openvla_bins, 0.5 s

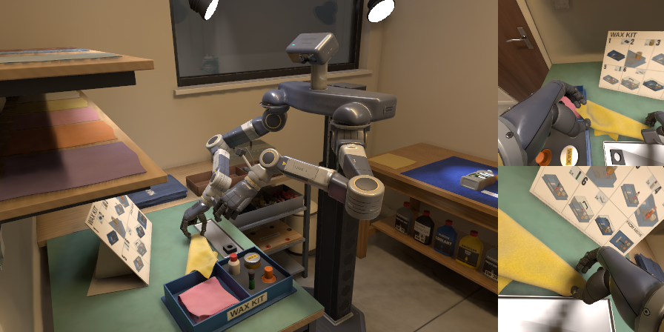R -214 271 1400, 2 94 35, -98 9 -16, 35, tips 15 21 124, 23 72 125, 6 72 125, -10 40 66, -22 39 59. L -83 155 1139, -36 71 61, 64 -29 71, 30, tips 15 -24 124, 24 -69 126, 7 -70 125, -10 -40 66, -21 -39 60. Base. Camera 1576, -3 -94 -35

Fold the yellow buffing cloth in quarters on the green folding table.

128 135 130 128 128 128 95 128 128 128 128 128 128 128 128 128 128 128 128 128 128 128 128 128 128 128 128 128 80 128 128 128 128 128 128 128 128 128 128 128 128 128 128 128 128 128 128
